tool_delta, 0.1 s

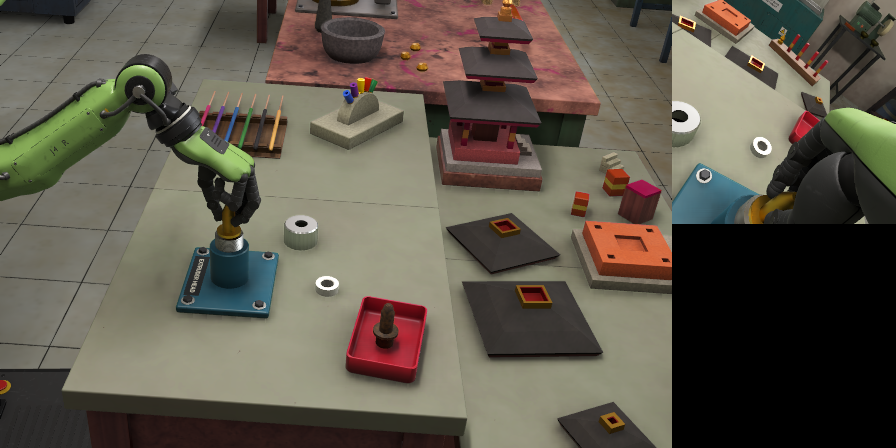R -119 621 987, 2 100 -2, 99 -2 -13, 10, tips 15 33 124, 24 57 125, 5 59 125, -10 43 56. Base. Camera 749, 3 54 84, 100 -6 0

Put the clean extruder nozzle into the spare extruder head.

R500500503500500500490t500517494i499492497m500490496r500500500 B500500500
